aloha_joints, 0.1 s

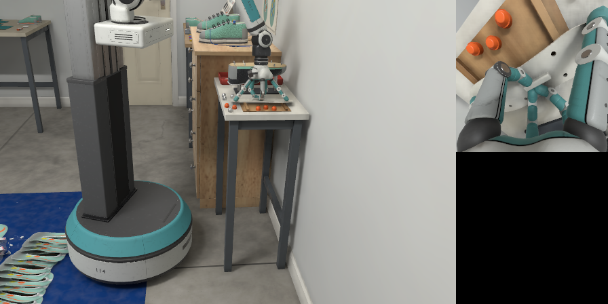R joints -17 53 98 -21 29 -74, 590 126 831, 6 -17 -98, -33 93 -18, 10, tips 0 -13 132, 108 -35 134, 6 11 132, -7 11 132, -108 -35 133. Torso joints 772. Camera 830 -1531 1379, -20 88 -43, 97 23 3
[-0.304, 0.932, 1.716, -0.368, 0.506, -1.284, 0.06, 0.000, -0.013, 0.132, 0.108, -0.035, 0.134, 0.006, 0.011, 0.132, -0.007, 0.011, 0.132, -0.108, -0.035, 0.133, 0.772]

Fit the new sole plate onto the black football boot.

[-0.304, 0.934, 1.715, -0.368, 0.505, -1.285, 0.00, 0.000, 0.002, 0.119, 0.101, -0.033, 0.139, 0.000, -0.002, 0.121, -0.001, 0.000, 0.122, -0.103, -0.033, 0.138, 0.772]
